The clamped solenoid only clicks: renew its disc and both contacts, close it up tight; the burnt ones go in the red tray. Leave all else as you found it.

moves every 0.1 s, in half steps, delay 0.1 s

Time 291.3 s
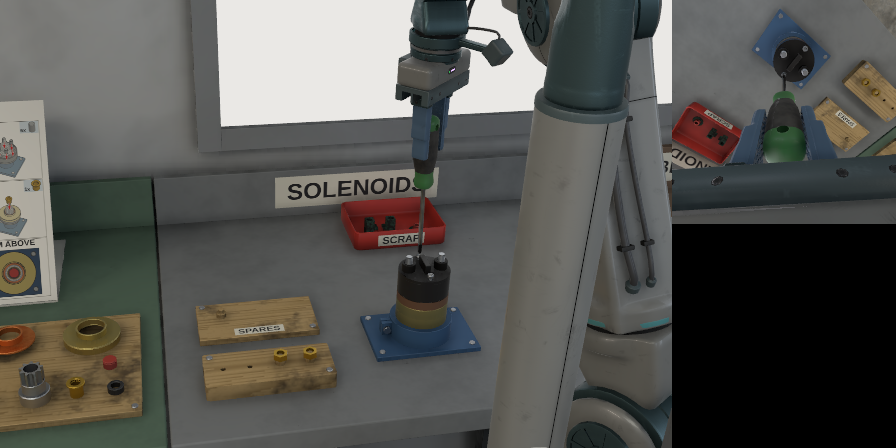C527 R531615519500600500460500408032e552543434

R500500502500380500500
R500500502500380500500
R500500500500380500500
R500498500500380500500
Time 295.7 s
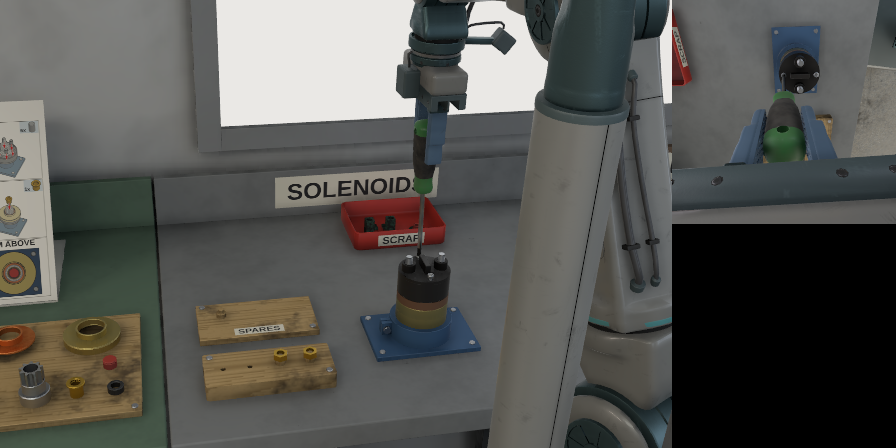C527 R531616519500600499495499400032e552543435

R500506500500620498500
R500506500500612498500
R500506500500598500500
R502506500500562500500
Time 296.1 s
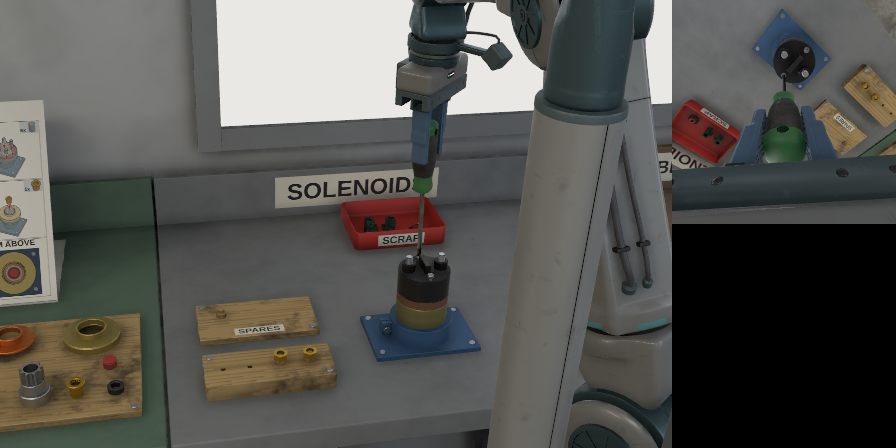C527 R531616519500600500428500431032e549544434

hold
hold
hold
R500496500
R500490500500496500500
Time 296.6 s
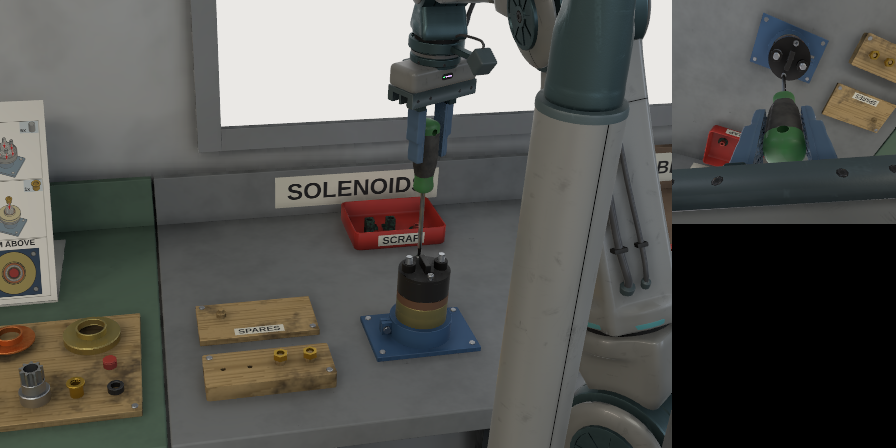C527 R531616519500600500421500439032e549544434

R500488500500466500500
R502494500500430500500
R502498500500400500500
R502500502500388500500
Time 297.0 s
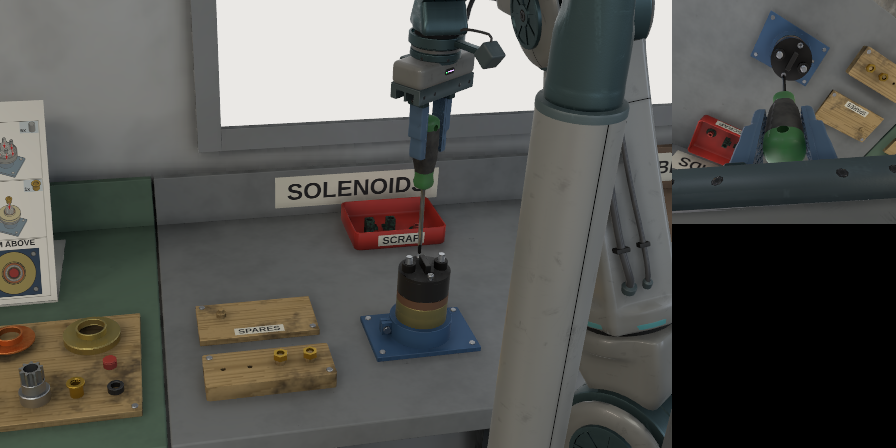C527 R531615519500600500452500412032e551543434

R502498500500382500500
R500500500500380500500
R500500500500380500500
R500500500500380500500
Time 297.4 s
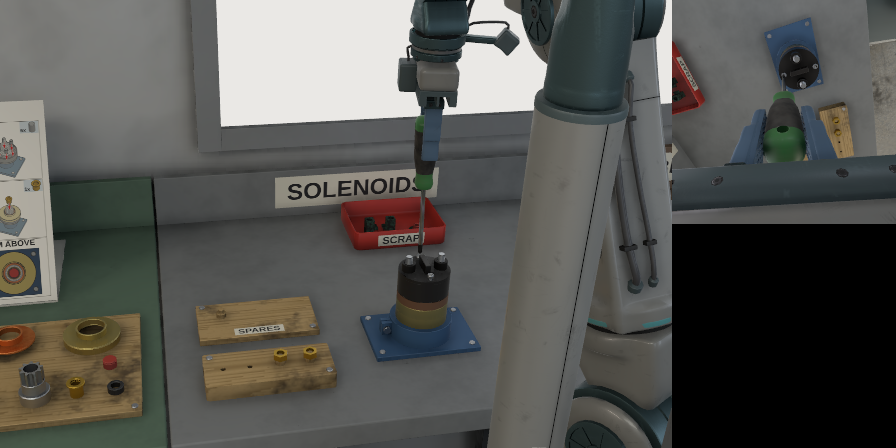C527 R531615519500600500531500405032e553543435

R500498502500380500500
R500498500500380500500
R500500500500380500500
R500500500500380500500
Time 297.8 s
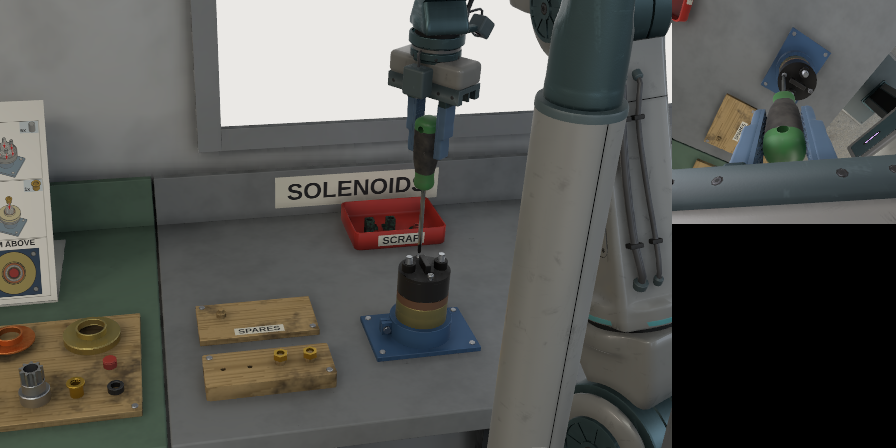C527 R531615519500600500586500449032e555543435

R500500500500380500500
R500498500500380500500
R500500500500380500500
R500500500500380500500
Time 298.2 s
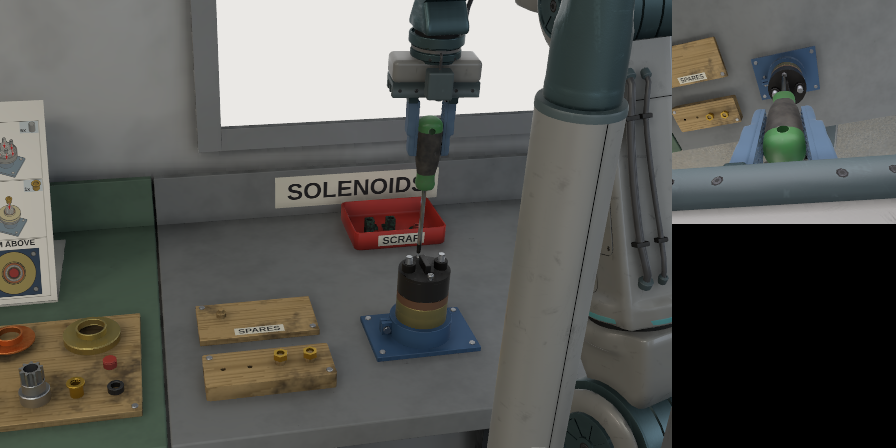C527 R531615519500600499596500530032e557543436

R500500500500380500500
R500498500500380500500
R500498500500380500500
R500500500500380500500
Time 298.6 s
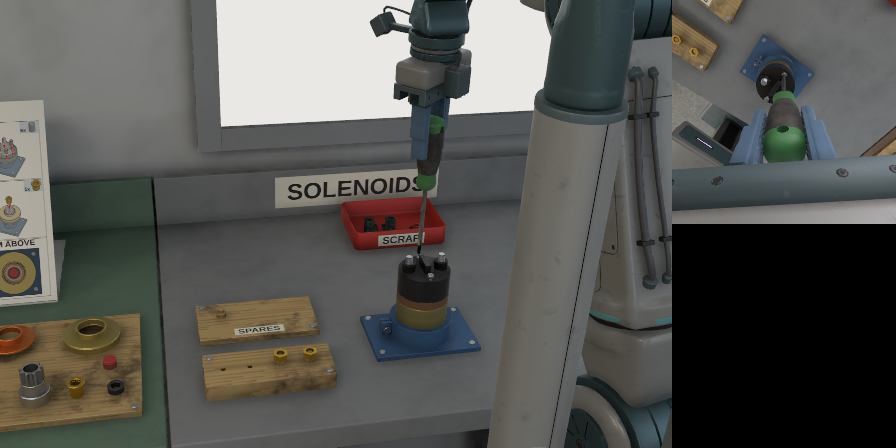C527 R531615519500600499533501594032e558543437

R500500500500380500500
R500500500502380500500
R500500500502390500500e500500498
R500500498500406500500
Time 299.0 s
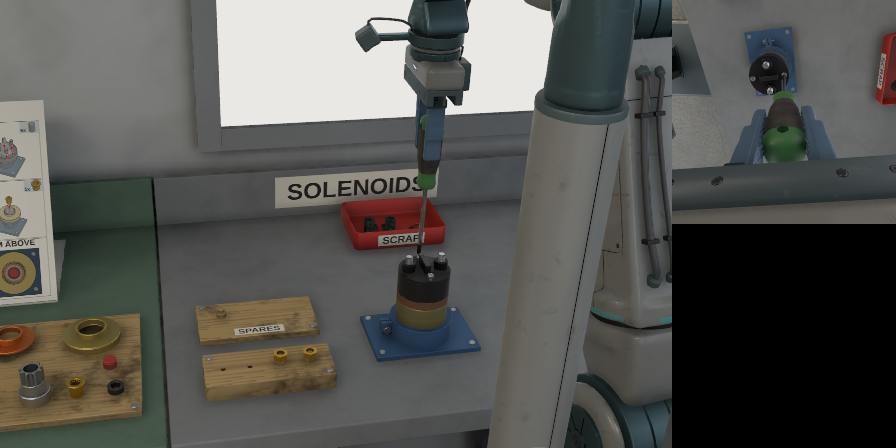C527 R531615519500600500462500593032e559543437

R500502498500440500500
R502506500
R502510500
R500510500500506500500
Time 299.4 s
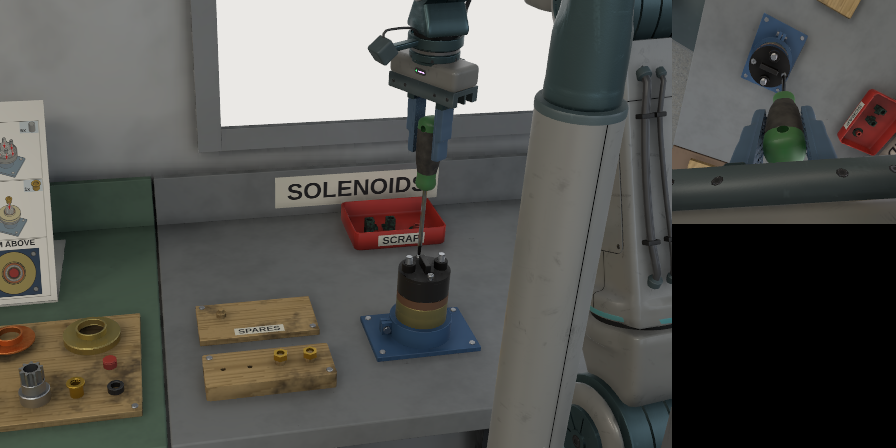C527 R531616519500600500433500574032e559543437

R500508500498536500500
R500506500498570500500
R498506500500600500500
R498506500500614500500
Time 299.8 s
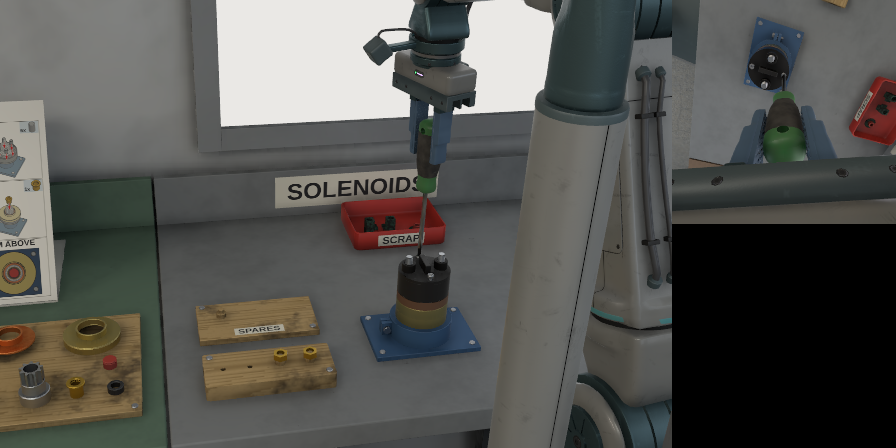C527 R531616519500600500459500591032e559543437

R500506500500620500500
R500506502498622502500
R500506502500622500500
R500506502500622500500
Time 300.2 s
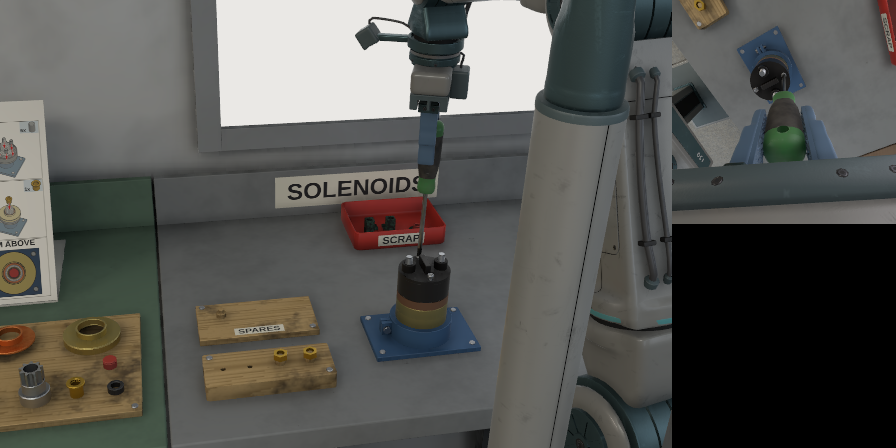C527 R531616519500600499547500588032e557543437

R500506500500622500500
R500506500500622500500
R500506500500622500500
R500506502500622500500
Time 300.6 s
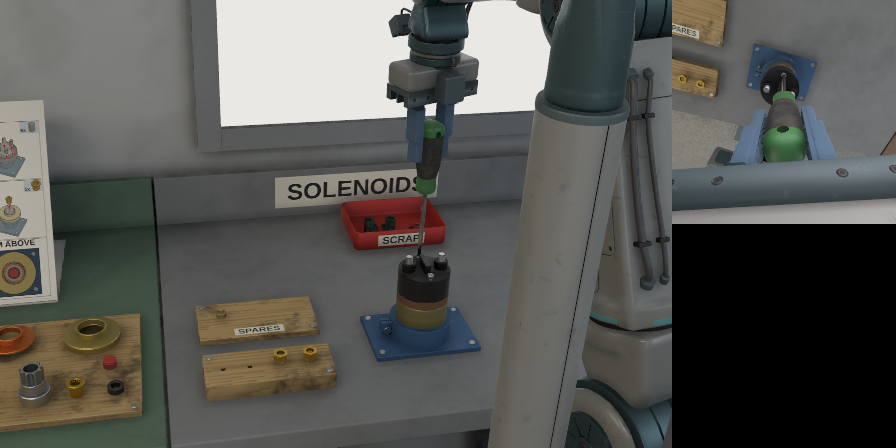C527 R531616519501600499597500525032e556543436

R500506502500624500500
R500506500500624500500
R500506500502622500500
R500506500502622500500e485500492
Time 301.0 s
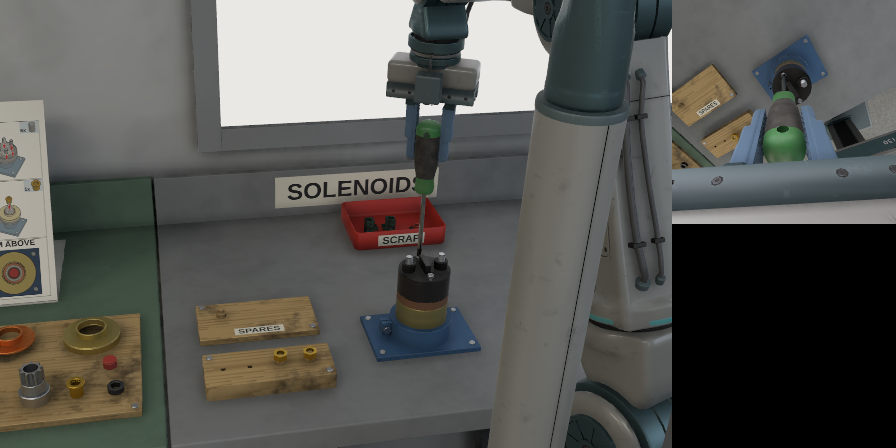C527 R531616519500600499583499445032e554543436

R500506500500622500500
R500506500500622500500
R500506500500622500500
R502506500500622500500
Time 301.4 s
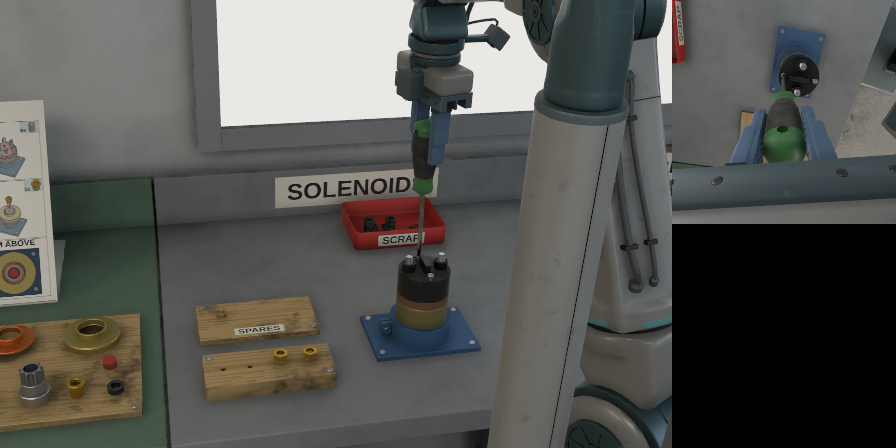C527 R531616519500600500526500403032e552543435

R500506500500622500500
R500506500500620498500
R500506500500612498500
R500506500500598500500
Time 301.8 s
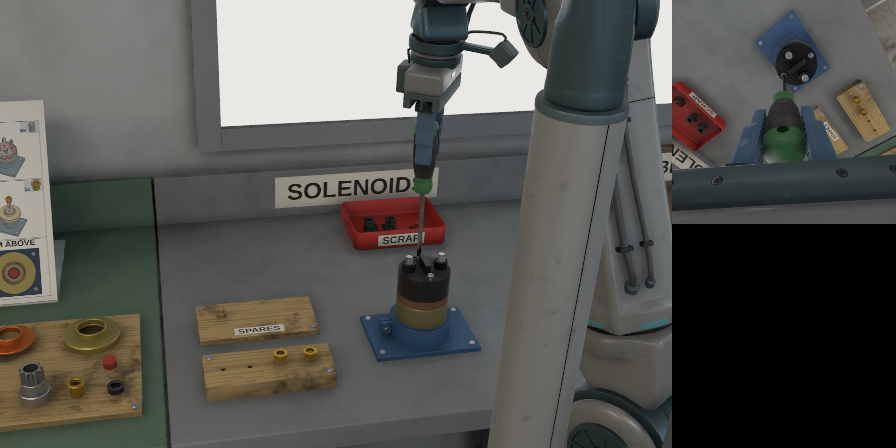C527 R531616519500600500440500420032e550544434

R500506500500562500500
hold
hold
hold
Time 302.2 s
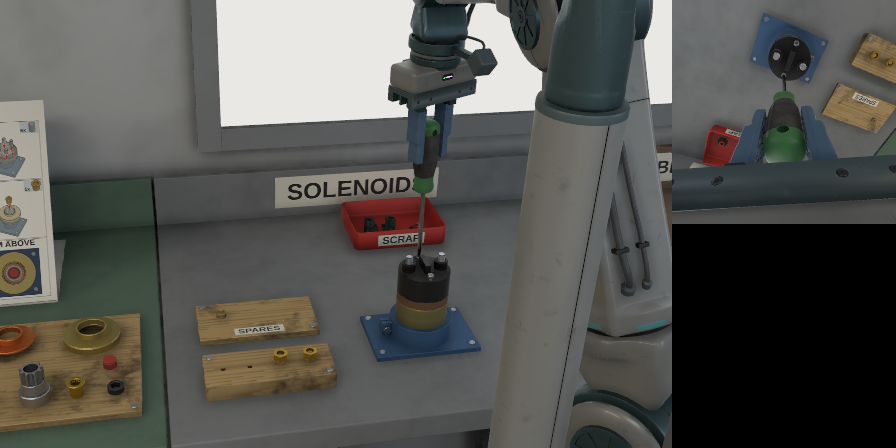C527 R531616519500600500421500439032e549544434

R500496500
R500490500500496500500
R500488500500466500500
R502494500500430500500
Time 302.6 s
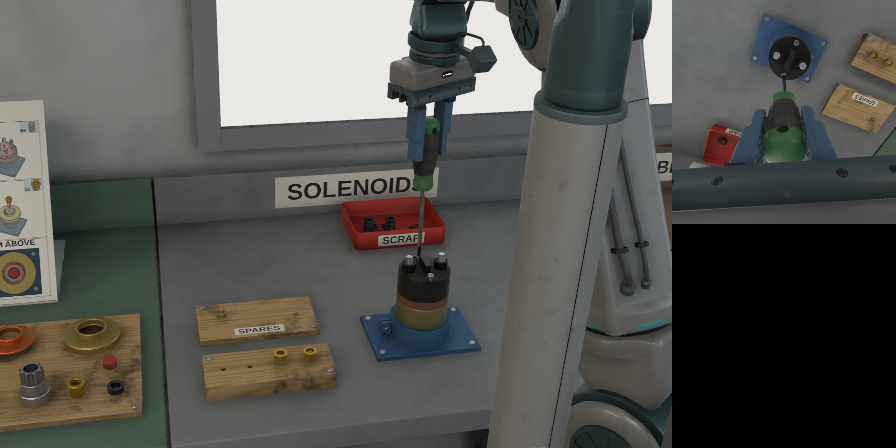C527 R531615519500600500426500433032e550543434

R502498500500400500500
R500500500500388500500
R502500500500382500500
R502500502500380500500
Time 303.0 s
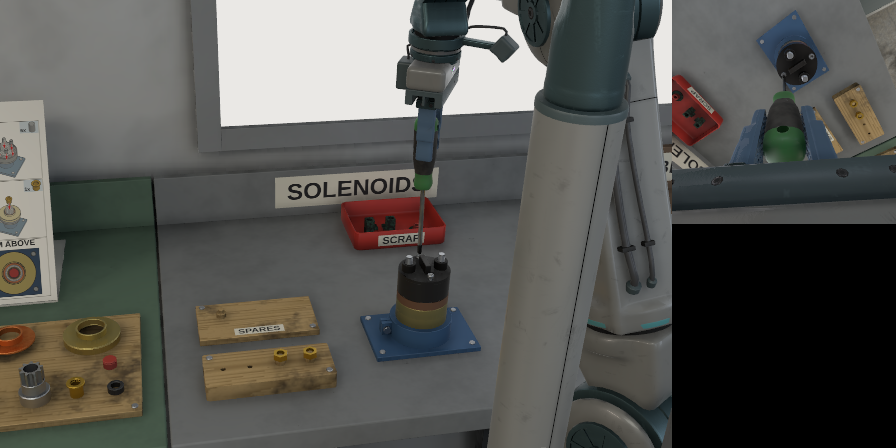C527 R531615519500600500490500401032e552543434

R500498502500380500500
R500498500500380500500
R500498500500380500500
R500500500500380500500
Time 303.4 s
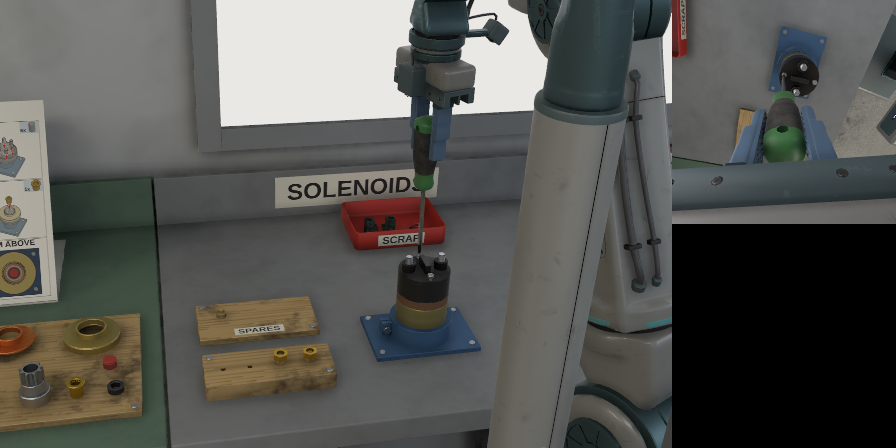C527 R531615519500600500574500433032e554543435

R500500500500380500500
R500500500500380500500
R500500500500380500500
R500500500500380500500
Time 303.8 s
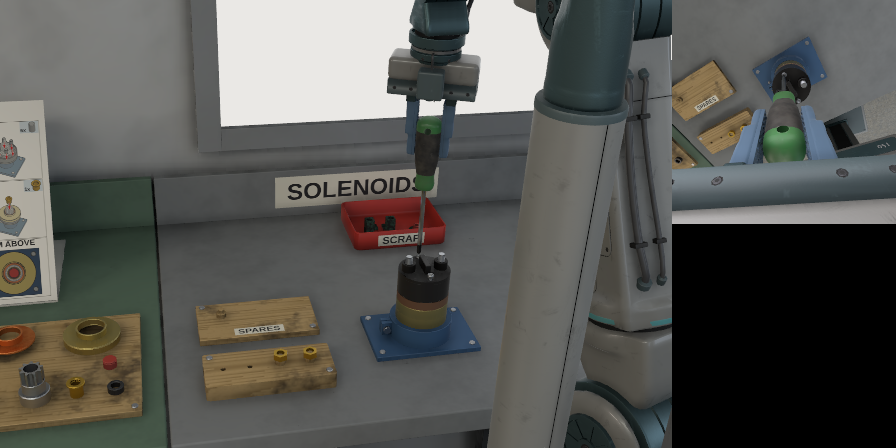C527 R531615519500600499600500499032e556543436

R500500500500380500500
R500498500500380500500e500500500
R500498500500380500500
R500500500500380500500
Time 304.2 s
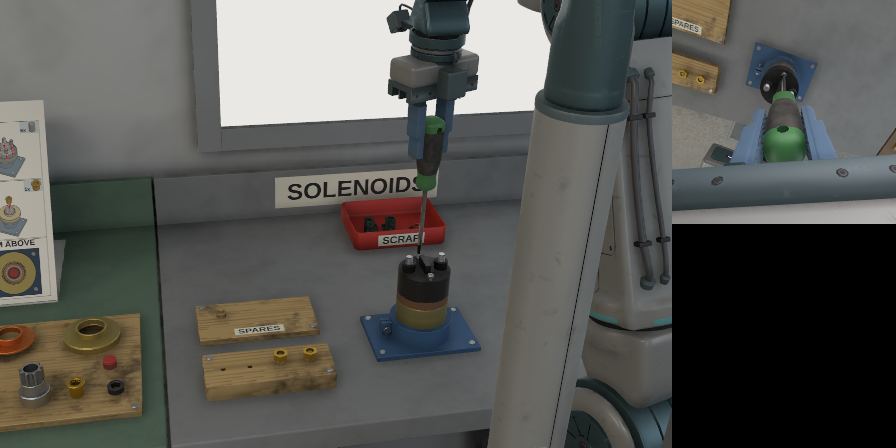C527 R531615519500600499568501573032e557543436

R500500500502380500500
R500500500502380500500
R500498498500378500500
R500500500500380500500
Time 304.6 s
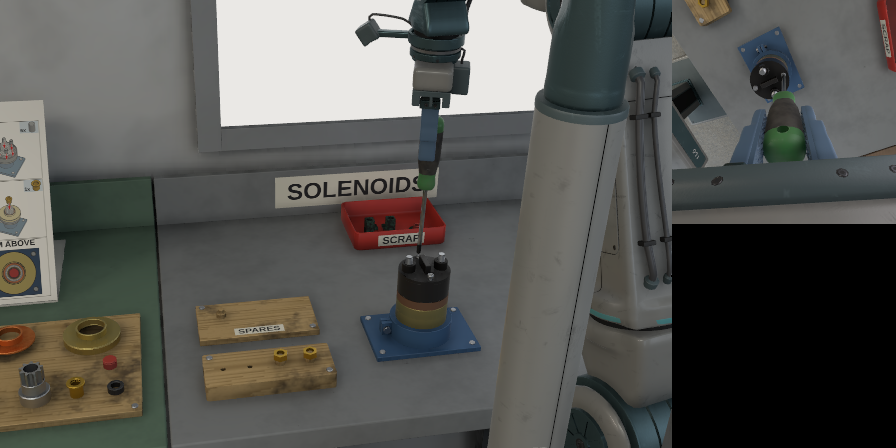C527 R531615519500600500492500600032e558543437

R502500500500390500500
R500500500500406500500
R500502498500440500500
R500506500
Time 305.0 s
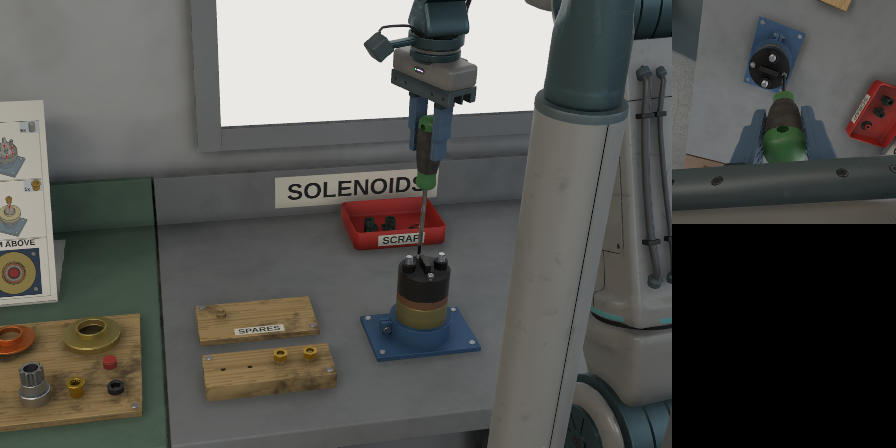C527 R531615519500600499433501574032e560543437

R500510500
R500510500500506500500
R500508500500536500500
R500506500500572500500
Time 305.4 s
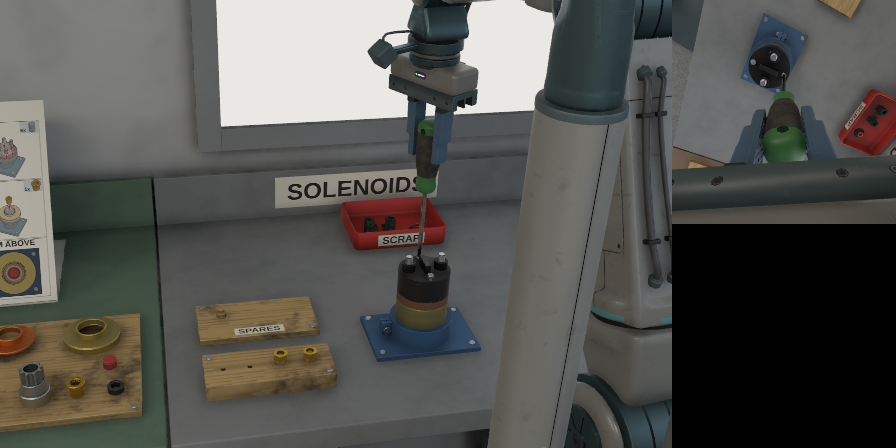C527 R531616519500600500445500583032e559543437

R500506500500600500500
R500506500498614500500
R500506502498620500500
R500506500500622500500
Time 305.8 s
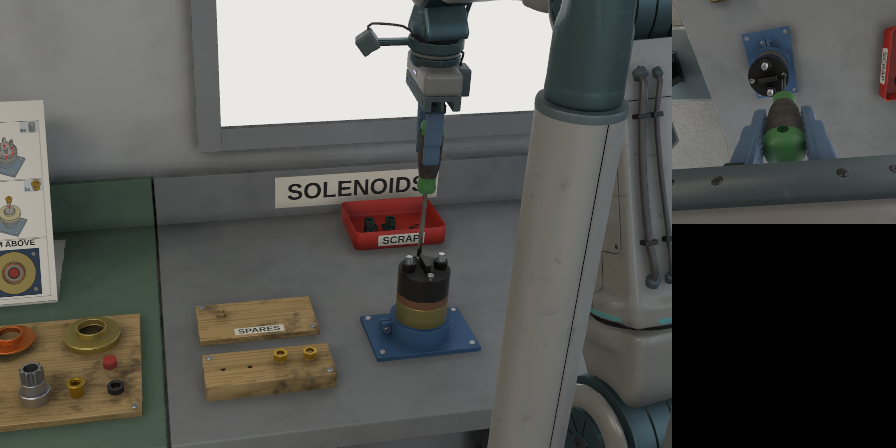C527 R531616519500600499518501598032e558543437

R500506500500622500500
R500506500500622500500
R500506502500622500500
R500506502500622500500
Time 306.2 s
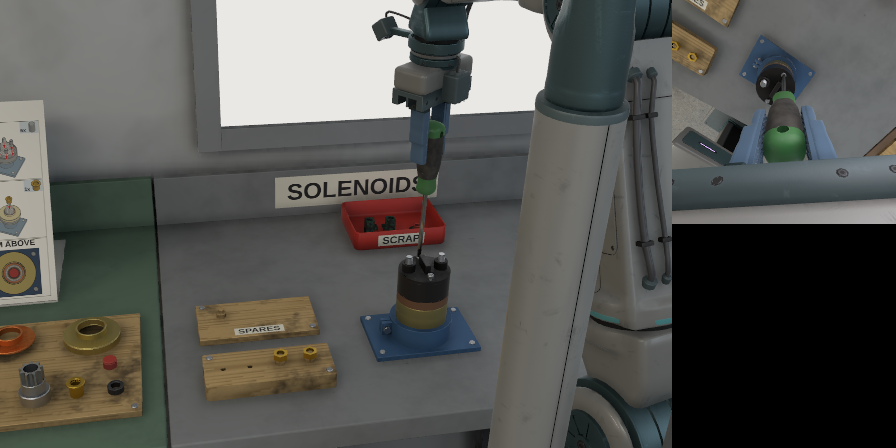C527 R531616519501600499585500553032e557543436

R500506500500622500500
R500504502500622500500e485500496
R500506500500622500500
R500506500500622500500
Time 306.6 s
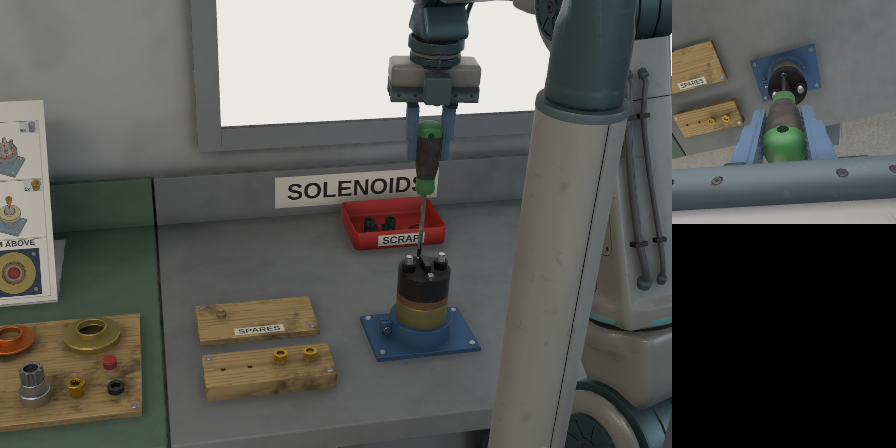C527 R531616519500600499599499483032e554543436

R500506500500622500500
R500506500500622500500
R500506500500622500500
R500506500500622500500
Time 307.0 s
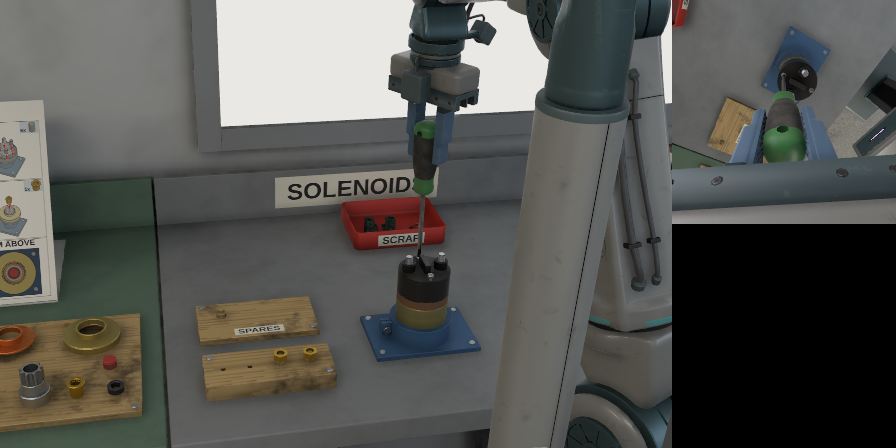C527 R531616519500600499554499416032e553543435

R500506500500622500500
R500506500500622500500
R500506500500624500500
R500506500500622500500
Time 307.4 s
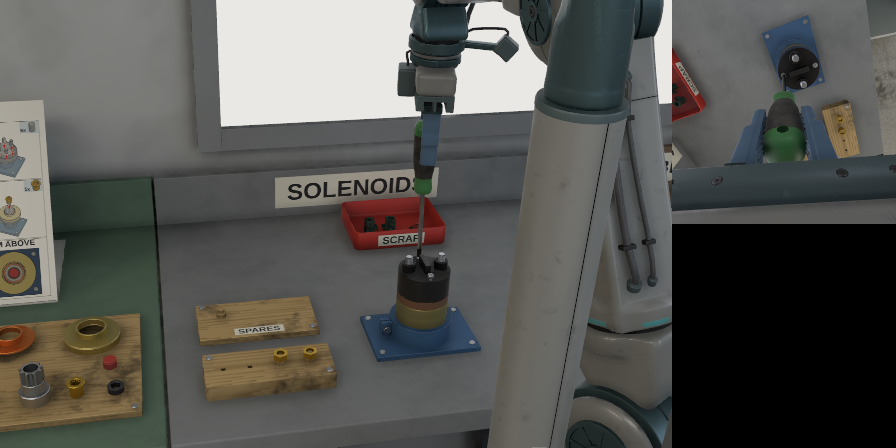C527 R531616519500600500464500407032e551543435

R500506500500612498500e479504497
R500506500500596498500
R500506500500562500500
hold
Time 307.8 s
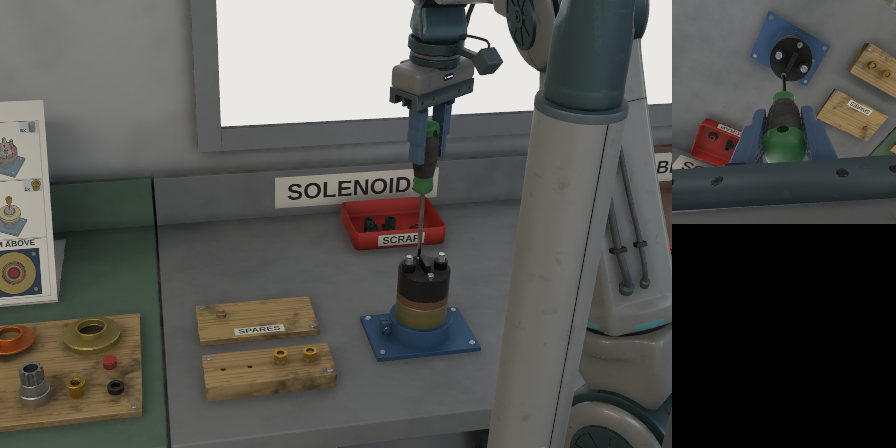C527 R531616519500600500421500439032e549544434

hold
hold
R500496500
R500490500500494500500
R500488500500464500500
